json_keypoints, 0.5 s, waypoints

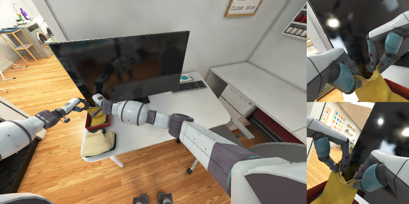R 681 390 444, 32 40 -86, 75 45 49, 0, tips 21 51 154, 31 65 156, 6 56 152. L 667 477 442, 45 -26 -86, -86 15 -49, 0, tips 20 -50 152, 30 -66 155, 6 -65 154. Base. Head -5 48. Camera 104 -7 1073, 67 -6 -74, -9 -100 0
{"right": {"points": [642.4, 342.2, 546.9, 673.2, 385.6, 438.9, 688.2, 394.5, 448.6], "thumb": [20.9, 51.3, 153.8], "index": [30.6, 65.4, 155.8], "middle": [5.5, 56.0, 152.1]}, "left": {"points": [614.0, 507.8, 544.5, 658.9, 478.2, 436.8, 676.0, 475.1, 446.6], "thumb": [20.4, -50.3, 151.8], "index": [30.2, -66.3, 154.6], "middle": [6.5, -64.9, 153.5]}, "base": [0.0, 0.0, 0.000], "head": [-0.086, 0.836]}

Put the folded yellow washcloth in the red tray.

{"right": {"points": [653.3, 342.7, 508.7, 691.5, 388.0, 403.9, 705.9, 397.0, 415.0], "thumb": [26.0, 88.5, 136.3], "index": [28.0, 37.2, 142.9], "middle": [6.9, 48.8, 148.6]}, "left": {"points": [624.5, 509.9, 506.0, 677.4, 481.8, 401.5, 693.7, 478.6, 412.5], "thumb": [25.7, -80.5, 137.8], "index": [28.7, -43.6, 144.0], "middle": [6.9, -55.6, 148.7]}, "base": [-0.1, 0.0, 0.000]}
